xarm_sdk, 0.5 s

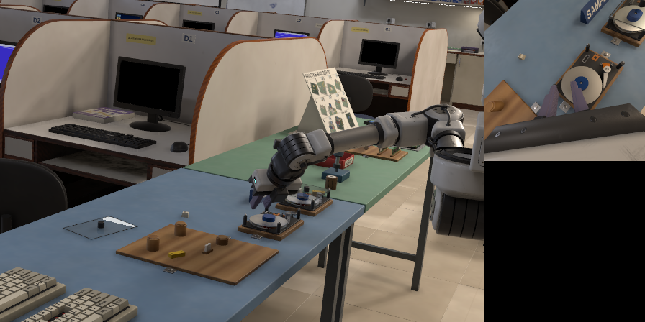R 705 -238 79, 46 -49 -74, -73 -68 0, 25. Camera 241 1366 578, 30 -93 -23, -94 -33 8
arm.set_servo_cartesian([704.7, -238.0, 79.1, -179.7, -41.9, -47.2])
arm.set_gripper_position(195)

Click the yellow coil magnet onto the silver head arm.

arm.set_servo_cartesian([742.3, -150.4, 78.6, -179.8, -42.5, -6.1])
